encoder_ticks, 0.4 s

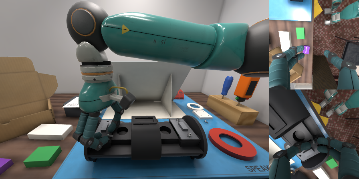R joints 77 23 -63 96 -106 99 123, 392 25 897, -1 -1 -100, -78 63 0, 15, tips 0 -16 130, 12 15 130, -12 15 130. L joints 84 82 -71 126 -83 84 -127, 359 260 985, 0 0 -100, -99 15 0, 53, tips 0 36 146, 12 -35 146, -12 -34 147. Torso joints 485. Base. Head -9 19. Camera 200 -15 1085, 93 -15 -32, -16 -99 0
2925,2315,1326,3143,836,3169,3444,15,0,-16,130,12,15,130,-12,15,130,3000,2982,1238,3478,1109,3002,606,53,0,36,146,12,-35,146,-12,-34,147,485,0,0,2048,1941,2262

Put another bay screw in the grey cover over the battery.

2925,2315,1326,3142,836,3169,3444,5,0,-11,130,12,10,130,-12,11,130,3000,2982,1238,3478,1109,3002,605,53,0,35,146,12,-34,146,-12,-34,147,485,0,0,2048,1941,2262
